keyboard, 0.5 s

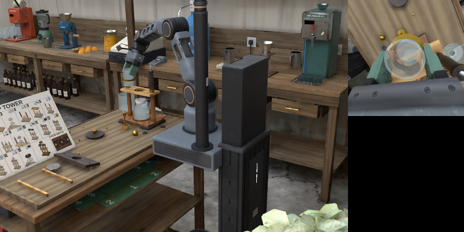R -252 526 2124, -41 87 -27, -55 0 83, 57. Base. Camera 833, -1 34 94, 100 4 0

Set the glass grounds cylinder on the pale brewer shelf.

> d44 f20 w29 x7
